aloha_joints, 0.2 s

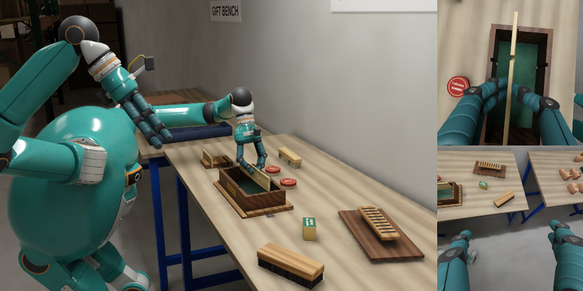R joints 104 134 -33 98 -60 98 -95, 351 -492 360, 57 1 -82, 22 -97 14, 126, tips 0 -75 146, 12 74 147, -12 74 147. L joints 107 44 -49 94 -95 92 -85, 549 -4 91, 15 -31 -94, -92 -40 -2, 0, tips 0 9 145, 12 -8 146, -12 -8 146. Torso joints 368. Base. Camera 518 -1307 594, -6 95 -31, 100 5 -4
[1.871, 0.767, -0.857, 1.646, -1.659, 1.609, -1.479, 0.00, 0.000, 0.009, 0.145, 0.012, -0.008, 0.146, -0.012, -0.008, 0.146, 1.823, 2.340, -0.573, 1.715, -1.044, 1.708, -1.662, 1.00, 0.000, -0.075, 0.146, 0.012, 0.074, 0.147, -0.012, 0.074, 0.147, 0.368, 0.000, 0.000, 0.000]

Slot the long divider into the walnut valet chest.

[1.880, 0.755, -0.866, 1.629, -1.657, 1.620, -1.486, 0.00, 0.000, -0.016, 0.130, 0.012, 0.015, 0.134, -0.012, 0.015, 0.134, 1.822, 2.340, -0.573, 1.714, -1.045, 1.708, -1.663, 1.00, 0.000, -0.075, 0.146, 0.012, 0.074, 0.147, -0.012, 0.074, 0.147, 0.368, 0.000, 0.000, 0.000]
